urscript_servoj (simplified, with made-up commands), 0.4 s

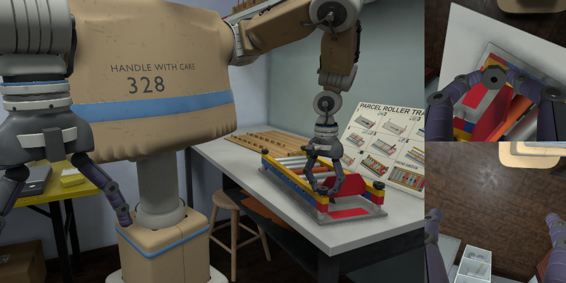R joints 133 41 -128 141 -61 14 92, 270 -278 245, 0 0 -100, 0 100 0, 126, tips 0 -74 146, 0 74 147. L joints 107 -9 139 132 45 -15 163, 246 367 100, 2 -2 -100, -100 -4 -2, 24, tips 0 19 146, 0 -21 146. Torso joints 575. Base. Camera 605 -340 428, -73 64 -24, 66 75 -3
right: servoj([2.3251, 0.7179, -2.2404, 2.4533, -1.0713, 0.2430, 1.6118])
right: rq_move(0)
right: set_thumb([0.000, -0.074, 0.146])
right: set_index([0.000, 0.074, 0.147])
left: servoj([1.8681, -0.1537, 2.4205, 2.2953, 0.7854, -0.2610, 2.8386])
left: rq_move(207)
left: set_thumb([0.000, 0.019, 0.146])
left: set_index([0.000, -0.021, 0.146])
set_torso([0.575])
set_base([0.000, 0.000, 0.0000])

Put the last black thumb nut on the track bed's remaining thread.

right: servoj([2.3241, 0.7171, -2.2407, 2.4505, -1.0713, 0.2438, 1.6100])
left: servoj([1.8408, -0.1789, 2.3913, 2.2659, 0.8193, -0.2336, 2.3301])
left: rq_move(237)
left: set_thumb([0.000, 0.009, 0.143])
left: set_index([0.000, -0.004, 0.140])
set_base([0.000, 0.000, 0.0001])
